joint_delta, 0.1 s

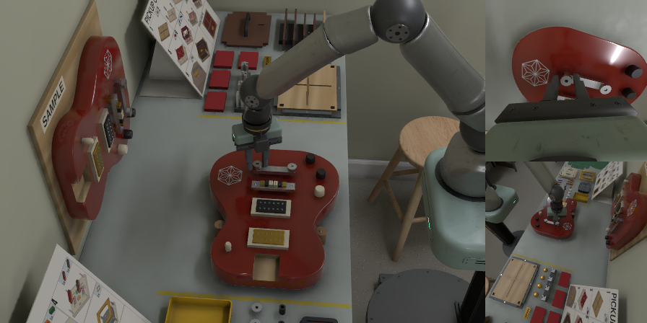R joints -11 34 -17 104 14 43 57, 551 -14 90, 0 0 -100, -94 -35 0, 28. Torso joints 506. Base. Camera 461 1102 1207, 8 -70 -70, -100 -9 -2

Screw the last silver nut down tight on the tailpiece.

R552493567500444494276500 B500500500
